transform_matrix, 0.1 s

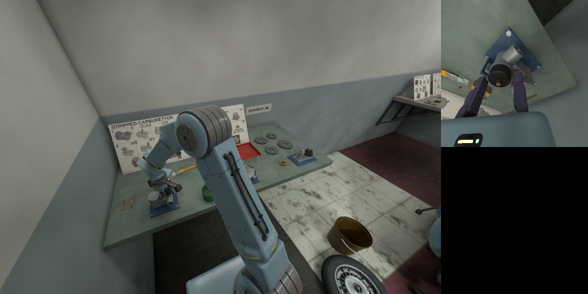R 490 231 903, 1 0 -100, -86 51 -1, 48. Camera 20 151 1468, 74 -31 -60, -38 -92 0
matrix: -0.510 -0.860 0.011 0.490 -0.860 0.510 -0.001 0.231 -0.004 -0.010 -1.000 0.903; gripper: 0.048

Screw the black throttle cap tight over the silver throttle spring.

matrix: -0.055 -0.998 0.009 0.487 -0.998 0.055 -0.005 0.221 0.004 -0.009 -1.000 0.903
